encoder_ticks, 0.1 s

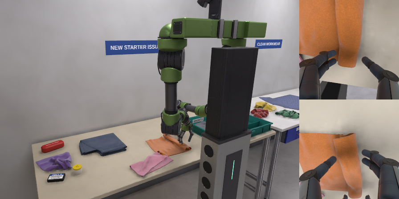R joints -4 8 78 44 -84 90, 506 -105 61, 0 7 -100, 0 -100 -7, 62, tips 0 -40 145, 12 39 146, -12 39 146. L joints -49 0 89 25 -63 132, 335 -117 62, 1 8 -100, 0 -100 -8, 62, tips 0 40 145, 12 -39 147, -12 -39 147. Torso joints 788. Base. Camera -797 876 815, 82 -49 -28, -51 -86 0
2002,2134,2937,2550,1092,3072,62,0,-40,145,12,39,146,-12,39,146,1496,2049,3058,2335,1332,3550,62,0,40,145,12,-39,147,-12,-39,147,788,0,0,2048

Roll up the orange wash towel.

2015,2137,2916,2577,1096,3047,62,0,-40,145,12,38,146,-12,39,146,1487,2066,3032,2313,1322,3567,63,0,41,145,12,-39,147,-12,-39,147,788,0,0,2048
